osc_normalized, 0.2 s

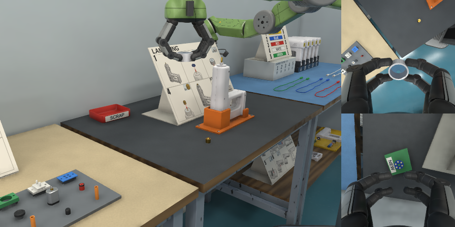R 443 -586 73, -1 1 -100, 45 89 0, 22, tips 18 -19 130, 18 19 131, -18 19 131, -18 -19 130. L 593 243 282, 0 0 -100, -98 -21 0, 23, tips 19 20 131, 18 -19 131, -18 -16 131, -18 18 131. Base. Camera 611 1005 399, 2 -95 -31, -100 -2 1

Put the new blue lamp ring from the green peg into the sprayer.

[-0.003, 0.001, -0.031, -0.004, -0.011, 0.011, 0.65, 0.000, 0.000, 0.000, 0.000, 0.000, 0.000, 0.000, 0.000, 0.000, 0.000, 0.000, 0.000, 0.000, 0.000, 0.000, 0.000, 0.000, 0.000, 0.88, 0.000, 0.000, 0.000, 0.000, 0.000, 0.000, 0.000, 0.000, 0.000, 0.000, 0.000, 0.000, 0.000, 0.000, 0.000]
